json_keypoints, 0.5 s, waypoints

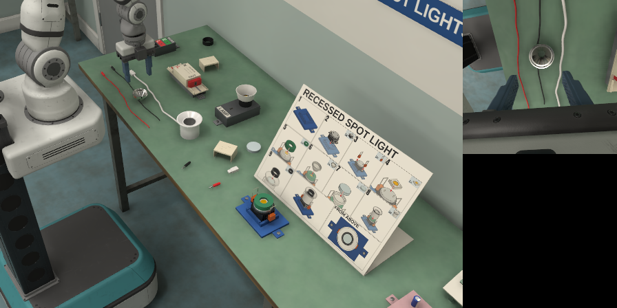R 352 18 106, 0 -1 -100, 100 -7 0, 64. Camera -342 -1278 1086, 48 56 -67, 78 -62 4
{"arm": {"points": [352.5, 18.4, 226.5, 310.4, 20.7, 106.5, 394.5, 14.4, 106.5]}}

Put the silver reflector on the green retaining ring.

{"arm": {"points": [358.7, 28.8, 161.7, 316.5, 32.2, 41.8, 400.6, 25.9, 41.7]}}
